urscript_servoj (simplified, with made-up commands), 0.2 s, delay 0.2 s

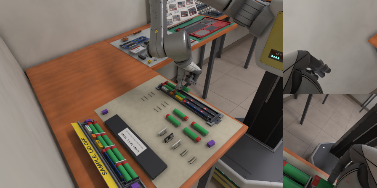R joints 111 67 -123 108 -51 72 43, 467 -240 43, 23 0 -97, -97 7 -23, 4, tips 17 37 122, 18 65 124, 7 49 68, -12 47 60. L joints 78 72 -36 114 79 -98 56, 624 299 307, 0 0 -100, -100 0 0, 104, tips 9 10 133, 25 -112 135, 6 -113 135, -11 -113 131. Torso joints 602. Base. Camera 930 140 530, -41 -64 -65, -79 61 -10
right: servoj([1.9298, 1.1696, -2.1410, 1.8896, -0.8822, 1.2616, 0.7486])
right: rq_move(246)
right: set_thumb([0.017, 0.037, 0.122])
right: set_index([0.018, 0.065, 0.124])
right: set_middle([0.007, 0.049, 0.068])
right: set_ring([-0.012, 0.047, 0.060])
left: servoj([1.3591, 1.2609, -0.6343, 1.9955, 1.3741, -1.7174, 0.9722])
left: rq_move(0)
left: set_thumb([0.009, 0.010, 0.133])
left: set_index([0.025, -0.112, 0.135])
left: set_middle([0.006, -0.113, 0.135])
left: set_ring([-0.011, -0.113, 0.131])
set_torso([0.602])
set_base([0.000, 0.000, 0.0000])

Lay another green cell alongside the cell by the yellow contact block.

right: servoj([1.9136, 1.1458, -2.1486, 1.8908, -0.9078, 1.2353, 0.7725])
right: rq_move(255)
right: set_thumb([0.018, 0.047, 0.119])
right: set_index([0.020, 0.056, 0.120])
set_base([0.000, 0.000, -0.0001])
